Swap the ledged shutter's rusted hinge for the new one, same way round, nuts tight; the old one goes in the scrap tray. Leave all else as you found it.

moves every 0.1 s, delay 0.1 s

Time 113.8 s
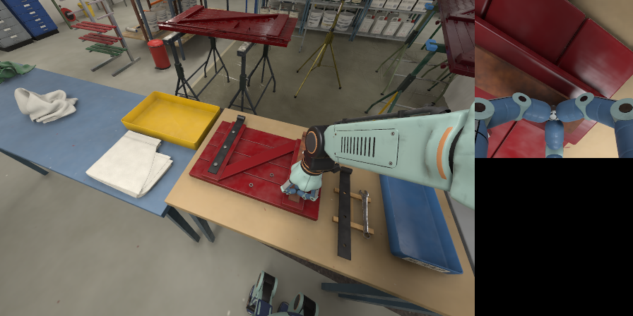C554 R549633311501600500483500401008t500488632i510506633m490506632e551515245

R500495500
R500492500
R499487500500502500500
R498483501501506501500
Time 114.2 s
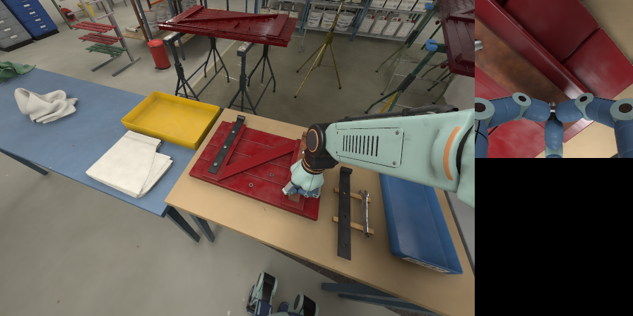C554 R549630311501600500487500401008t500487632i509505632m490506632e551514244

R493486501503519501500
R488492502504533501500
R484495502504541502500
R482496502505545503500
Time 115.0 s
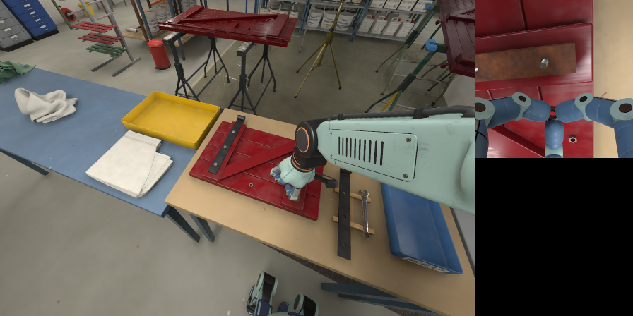C554 R537623313500599512406504465008t500487632i509505632m490506632e549511237

R482503503496548504500
R483504503495547504500
R483505503494545502500
R485506503495540501500
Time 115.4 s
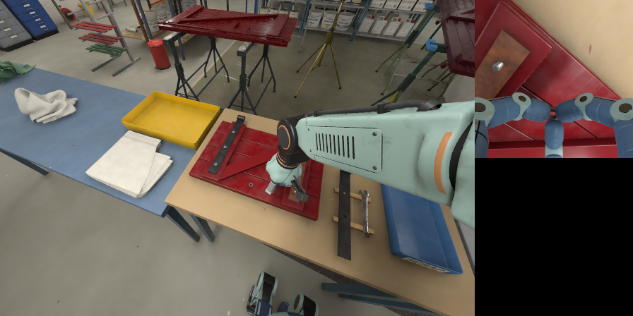C554 R530624314500600507404498528008t500487632i509505632m490506632e547513242

R489510503496530501500m509493492
R494515501498518501500
R497521500499508500500
R499524499
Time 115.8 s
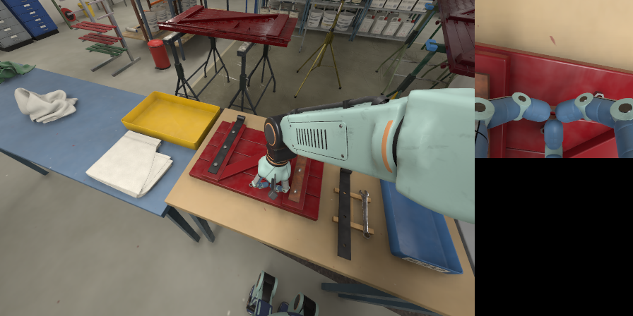C554 R526629315500600500426500568008t500487632i509505632m490506632e545516248

R500524500
R501519500
R501511500
hold
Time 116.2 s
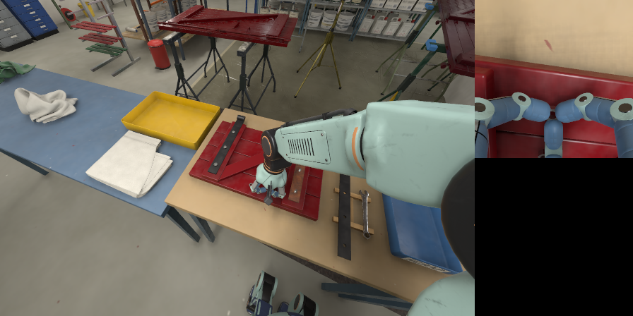C554 R525639315501600500428501569008t500487632i509505632m490506632e543519254

hold
R500500500
hold
hold
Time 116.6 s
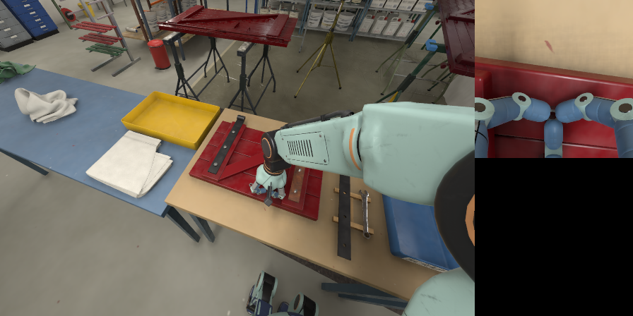C554 R525639315501600500428501569008t500487632i509505632m489506632e543519254

hold
Rt500504497i494497495m506496495
R500501500t500501499i499499499m501499499
Rt500498500i501501500m499501500
Rt500496500i503502500m497502500
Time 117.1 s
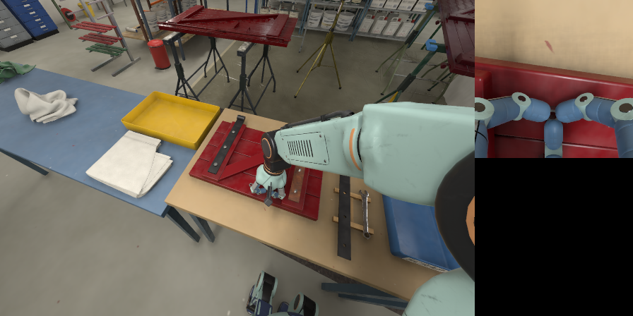C554 R525639315500600500428500569009t500487632i510506632m489506632e543519254

Rt500491501i508505500m493504500
Rt500480502i519511501m482511501
Rt500482504i519511505m482511505
Rm487508504
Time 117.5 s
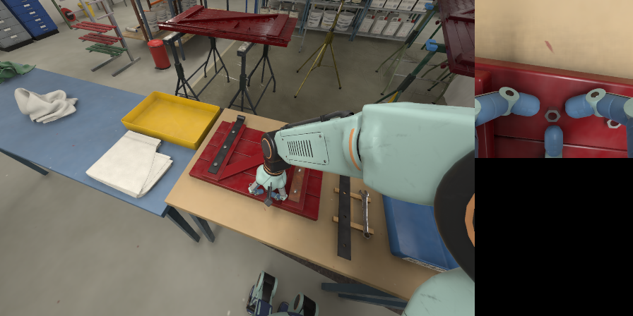C554 R525639315500600500428500569036t500473633i522513633m478513633e543519254

Rt500493503i507504504m492505504
Ri506503503m493504503
Rt500495501i506503503m493504504
Rt500495500i506504503
Ri506504503m493503503
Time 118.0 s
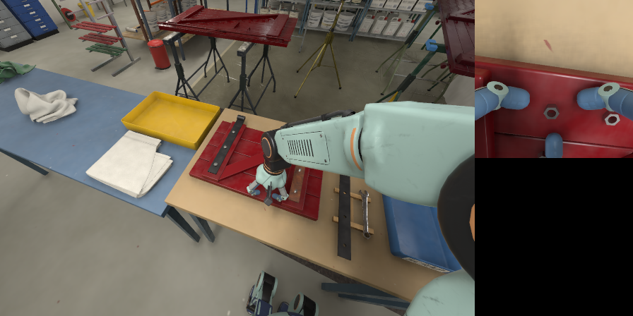C554 R525639315500600500428500569052t500466636i529517636m471517636e543519254

Rt500497499m493504504
R500500500t500498498i506504503
R500490500t500499498
R500480500t500500499i504502502
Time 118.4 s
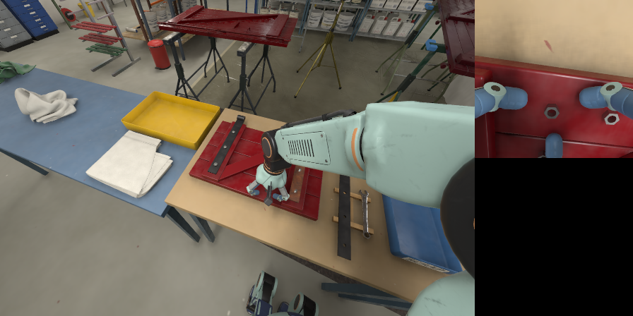C554 R525638315500600500428500569060t500463634i533520638m467519639e544518253

R500472500t500501502i498499499m501499499
R503472503501501500500t500501503i496498498m504497497
R509478510502501500500t500500503i496498498
R518485519504501500500
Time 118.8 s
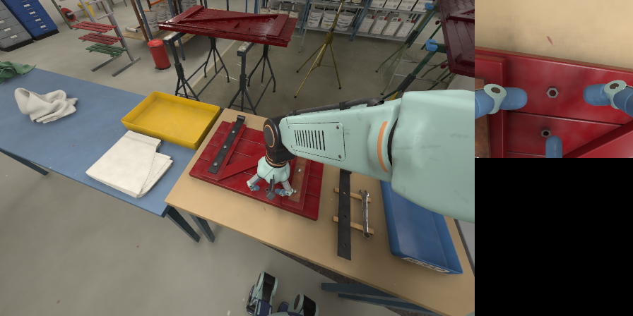C554 R526628315500600501428500569060t500464636i533520638m466520638e545515248

R528491530507502499500
R535495537509504499500m501500500
R538496541510504499500
R539495542510503499500
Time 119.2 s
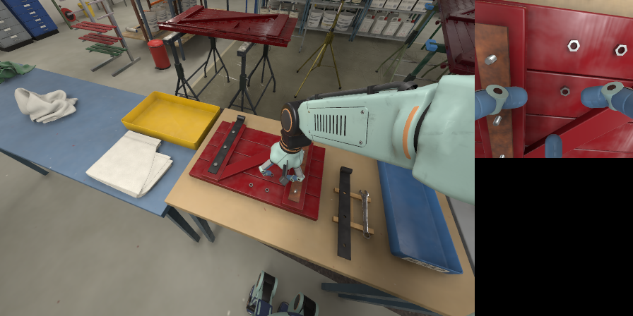C554 R537623327501599510430494572057t500464637i531519637m468518637e548516249

R539495542511503499500
R539496543511504499500
R539496541511504498500
R538497541510504498500
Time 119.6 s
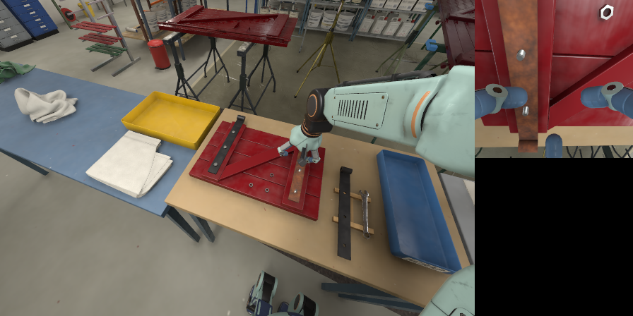C554 R556620348503596526434482573057t500464637i531519637m469518637e553521257

R532500539508503498500
R526505538506502497500
R520510537503502495500
R515512533501502494500
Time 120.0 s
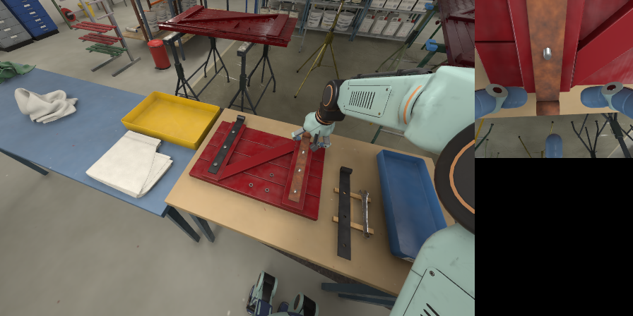C554 R569620363507594535437477574057t500464637i531519637m469518637e556527264

R510511525501501495500
R506508517500500497500
R503504508
R500502502
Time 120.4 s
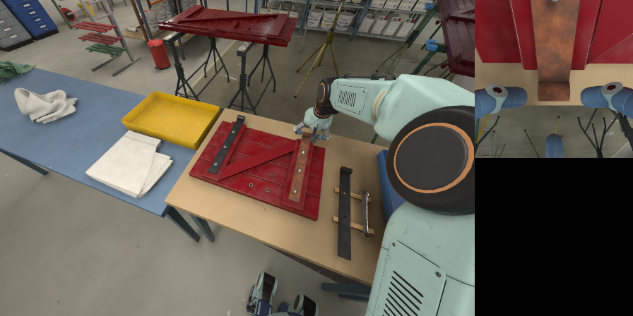C554 R574624375514593534436482575057t500464637i531518637m469518637e557536274

hold
hold
R501508504
R502516508501501500500
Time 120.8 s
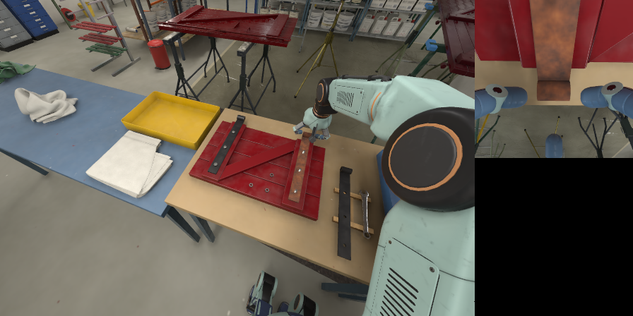C554 R574625376514593535436482575057t500464637i531518637m469518637e557537275

R502518509
R502515507
R501510504
hold
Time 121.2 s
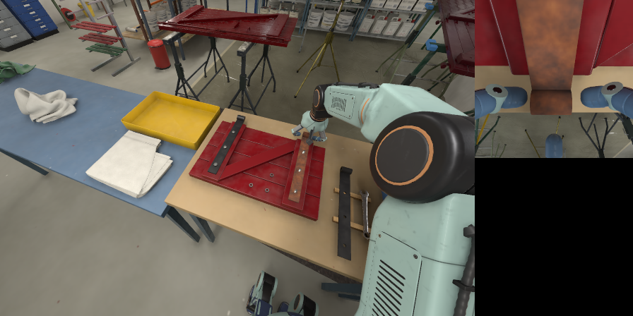C554 R575632379514593535437481575057t500464637i531518637m469518637e558541278

hold
hold
Rt500512496i490494496m511494496
hold
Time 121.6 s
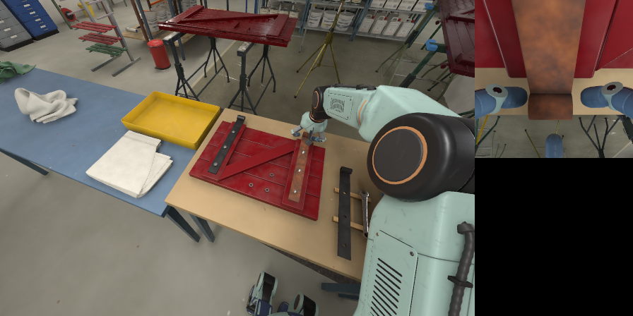C554 R575632379514592535437481575056t500464637i531518637m469518637e558542278

Rt500509496i491494496m509495496
Rt500492502i494496498m506496498
Rt500494502i495497497m504497497
Rt500498501i494496496m505497497
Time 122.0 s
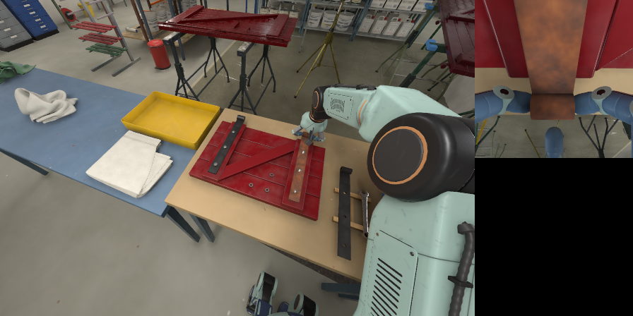C554 R575632379514592535437481575036t500469635i521513634m481511633e558542278

Rt500504498i492495496m506496497
Rt500506496m506497498
Rt500506496i492494496m505497498
Rt500506496i491493495m504498498
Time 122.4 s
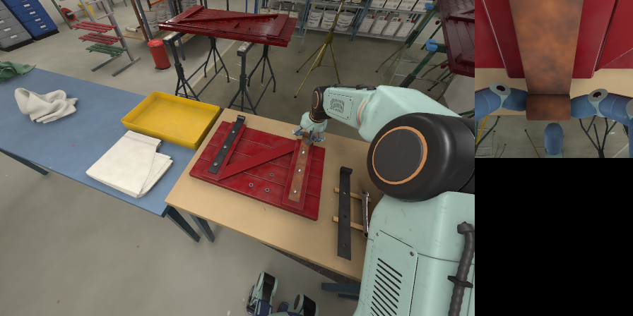C554 R575632379514592535437481575029t500469634i518512632m488507629e558542278

Rt500507495i490493494m503498498
Ri490492494m503498499
Rt500508495i489492493m503498499
Ri489491493
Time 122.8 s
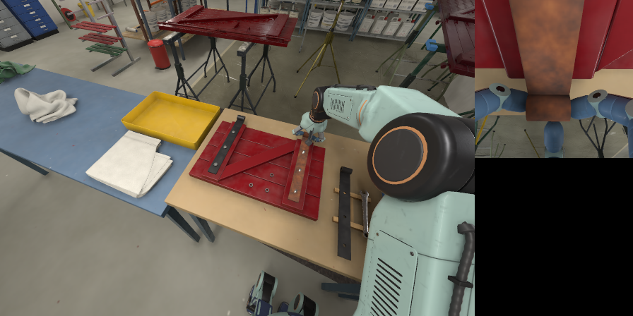C554 R575633379514592535437481575026t500469634i518512632m491505627e558542278

R501497500t500509495i488490492m502499498
R501492499m502499498
R501487499t500510495i487489491
R500484499
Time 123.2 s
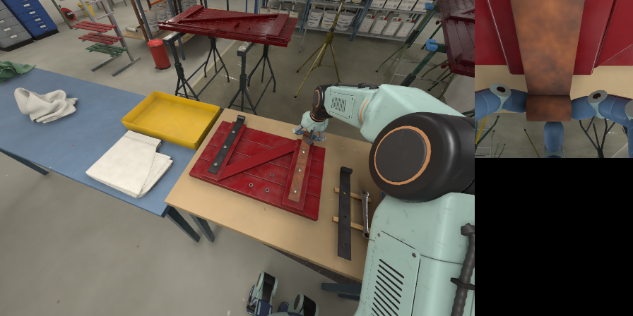C554 R575630379514592535437481575024t500470633i517513632m494504625e558541277

R499483499t500510494i486488489m502499499
R498486499
R497491500500499500500t500512494i485487488m503499499
R495496501
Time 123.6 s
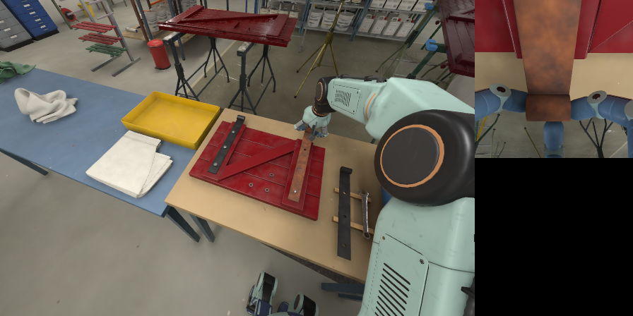C554 R575625379514592536436481575022t500469633i517513632m495503625e557539276

R496500502500499500500t500513493i485486486m502499498
R498503501
R499504501
R500505501
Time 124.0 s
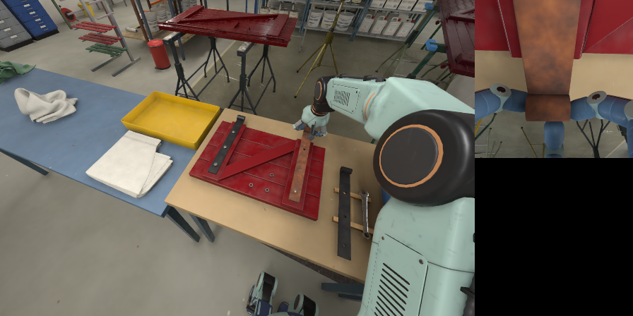C554 R573625379513592536435481573022t500469634i516513632m496503624e557539276

R500504500
Ri485485486m502499498
R500500500
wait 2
Rt500507497i492492494m501499499
Rt500499500i499500500m500500501
Rt500498503i502501500m498501500
Rt500496506i504502500m496502501
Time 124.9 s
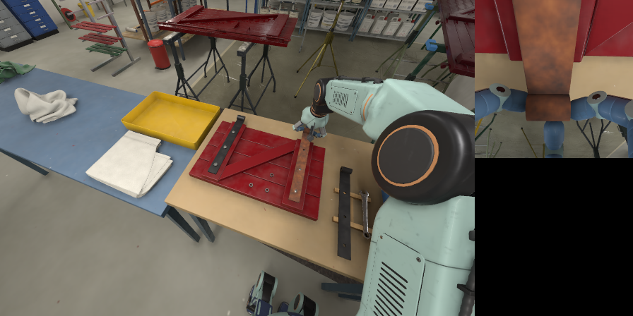C554 R574626379513592536435481573023t500469634i517513632m496503624e557539277

Rt500491511i513506504m485508504
Rt500490509m479512510
Rt500494503i509503503m481511509
Rt500501497m487507507
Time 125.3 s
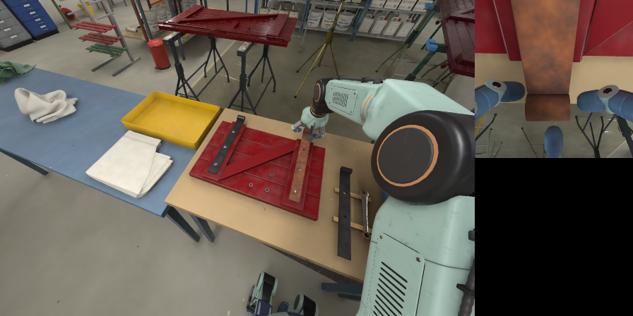C554 R574627379513592536435481574050t500458645i528518636m480512631e557539277

Rt500506493m494504503
Rt500506493m497502501
Rt500504495
R501500500
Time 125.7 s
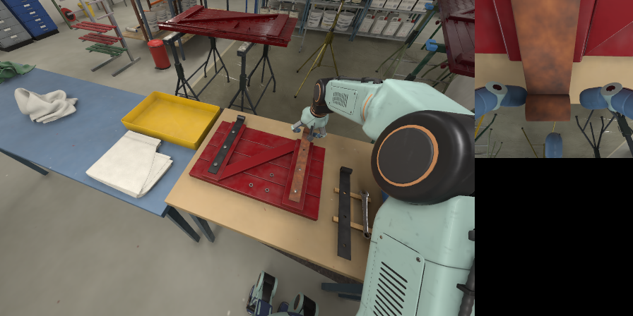C554 R574627379513592536435481574054t500464637i530518636m471517636e557539277

hold
Ri500499500
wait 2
R501493500
R501482500
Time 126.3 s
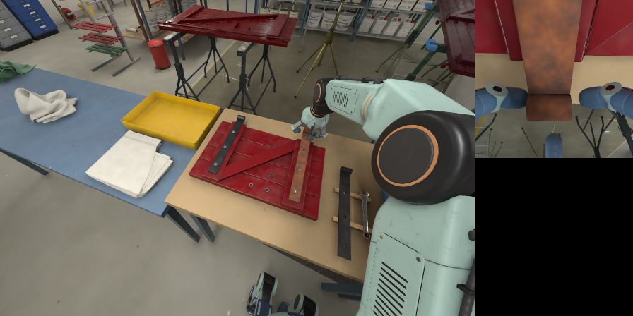C554 R574626379513592536435481574053t500465636i530517636m470517636e557539276

R499476497500504502500
R498477494500510505500
R497483489499521510500
R495489483499534516500
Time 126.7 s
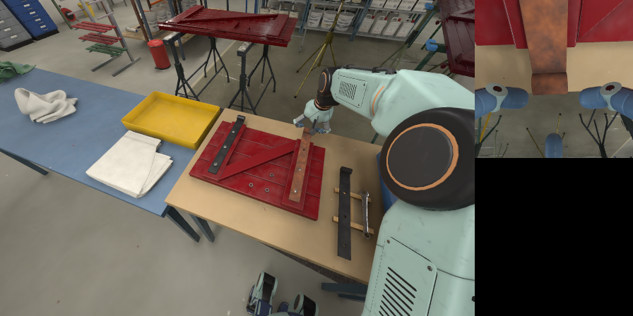C554 R573617377512593535445477581053t500465636i530517636m470517636e557535273

R494492478499542518500
R494493475499546518500
R493494475498549517500
R493495476497549515500
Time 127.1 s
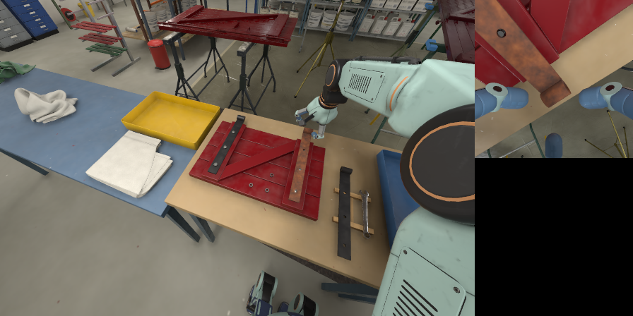C554 R571614369507595529503471596053t500465636i530517636m470517636e557531268

R493497477495550514500
R493500476494550512500
R493503476494549510500
R492505476494550509500
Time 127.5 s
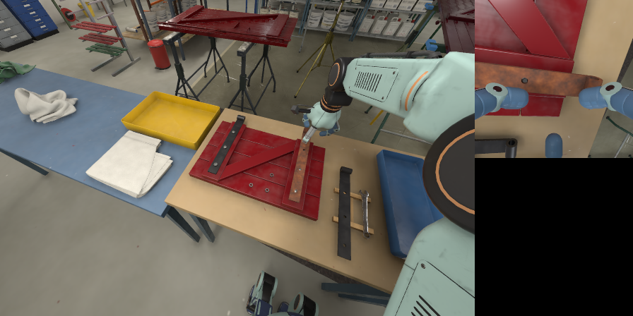C554 R568613358504598519573484567053t500465636i530517636m470517636e556527264

R492506476495551508500
R493506476497550506500
R494508478498544504500
R495509484498532502500
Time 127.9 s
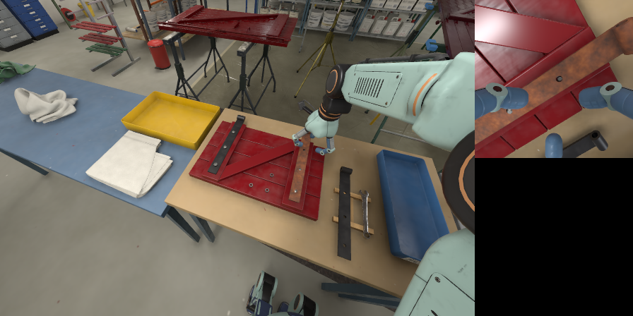C554 R564616346503599510599498490053t500465636i530517636m470517636e555523259

R497513491499520501500
R499517496500509501500
R500516499
hold
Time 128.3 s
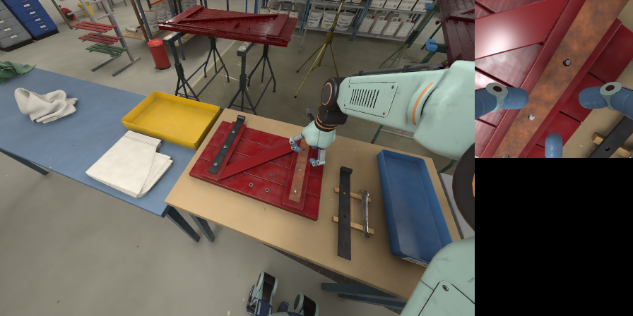C554 R563621342503600508594500465053t500465636i530517636m470517636e555523259

R500502500499500500500
hold
R500500500500500500500
R501504500
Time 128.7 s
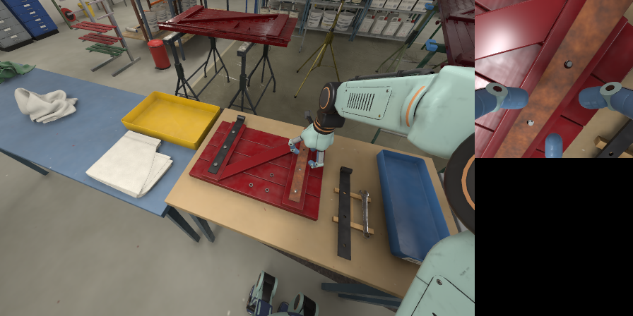C554 R563623342503600508594500465053t500465636i530517636m470517636e555524260

R501511500
R501515501
R501515501
R501513501
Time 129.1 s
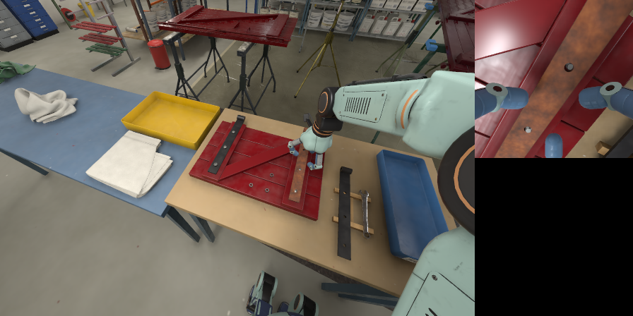C554 R563628342503600508594500465053t500465636i530517636m470517636e555526262

R501510501500500500500
R500507500
hold
hold
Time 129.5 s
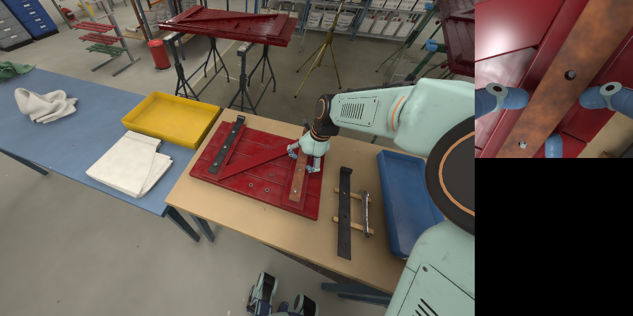C554 R563632342503600508594500465053t500465636i530517636m470517636e555527264

hold
R500501500500500501500t500510497i491495497m508495497
R501501500501500503500t500504499i496498499m504498499
R501501500501500503500t500506498i492495497m508495497
R501501500501500503500t500510495i489493494m511493494
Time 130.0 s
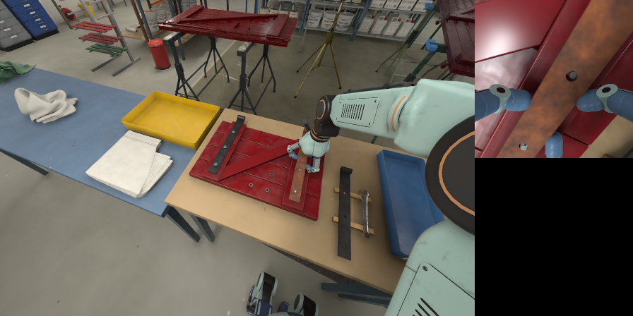C554 R563632343501600508594502465046t500468635i526516635m474516634e556527264

Ri489492494m511493494
Rt500513493i490491492m510491493
R500500499500500501500t500515492i493491494m506492495
R500499499t500515491i495492495
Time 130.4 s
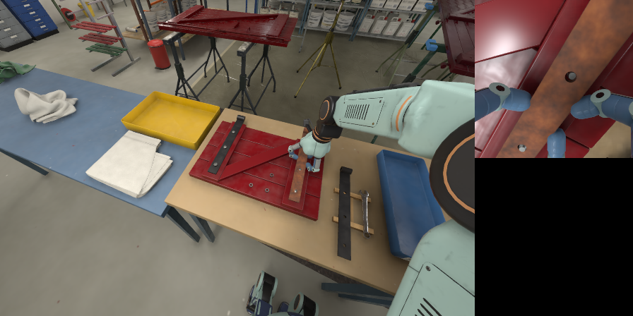C554 R563633343498600509593505465036t500468634i518514631m482514631e557527264

R500497500t500514493i497492497m503492497
R500495500499501500500
R501493500t500514493i498490497m503491497
R501493500499501501500
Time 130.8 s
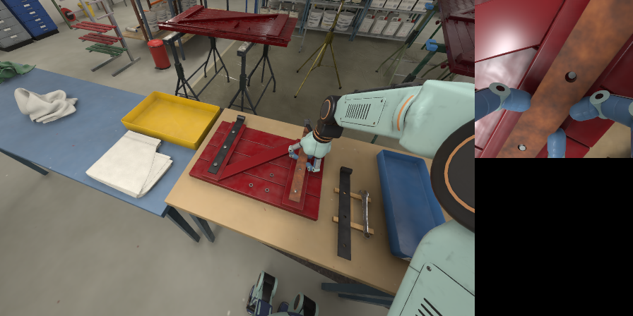C554 R563632342498600508593505464035t500469634i518514631m482514631e557527263

R500493500498501501500t500514492m502490497
R500491500t500514493i493493494m507493494
R500491500499500501500
R500490500499500501500
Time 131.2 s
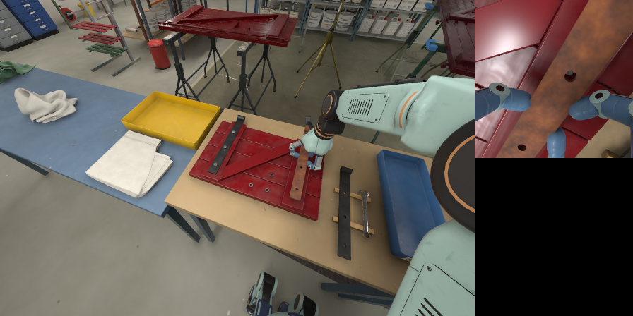C554 R564629342497600506593505463035t500468634i518514631m482513631e557526263

R500490500498500501500
R500489500497500501500
R500493500497500501500
Ri496493497m504492497
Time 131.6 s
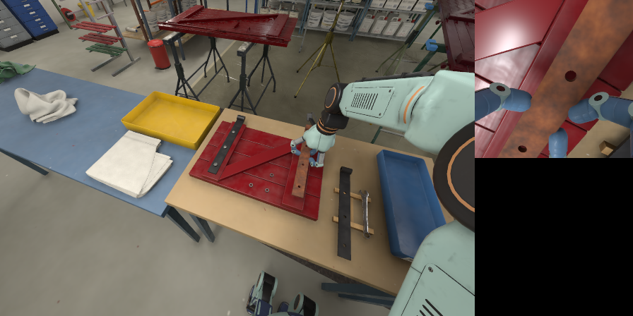C554 R564626342496600503593505463033t500469634i516514629m484514629e557526263

hold
hold
R510496495503500499500
R522493489505500498500
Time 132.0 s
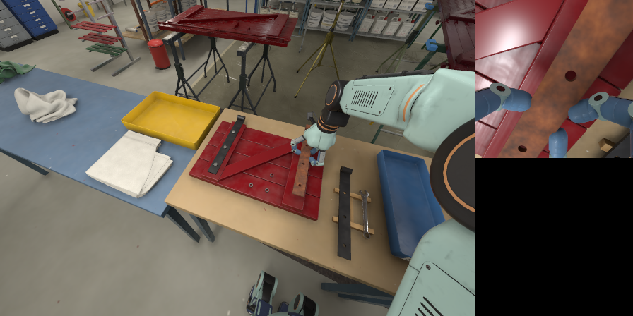C554 R564625342495600502593505463033t500469634i516514629m484514629e557527264

R533490484506500498500
R540489481507500497500
R544488480509500497500
R544489479509500497500
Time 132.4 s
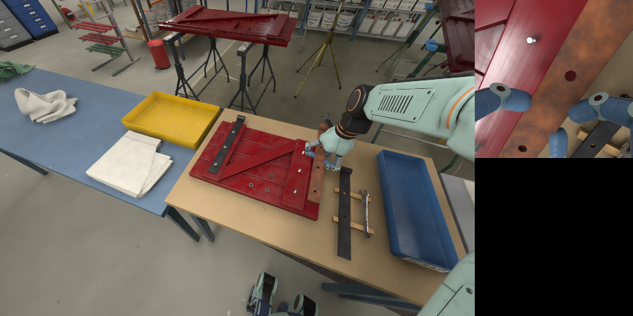C554 R579622335499599513593505463033t500469634i516514629m484514629e561519252

R543491479507500497500
R543493480505500497500
R543496480503500498500
R543499480502500499500
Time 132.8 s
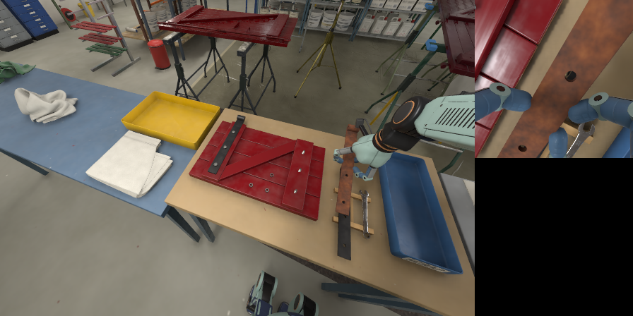C554 R599618326503597523593505464033t500469634i516514629m484514629e564516244

R544503481500500500500
R544506481499500501500
R543509481497500502500
R543511481495500503500
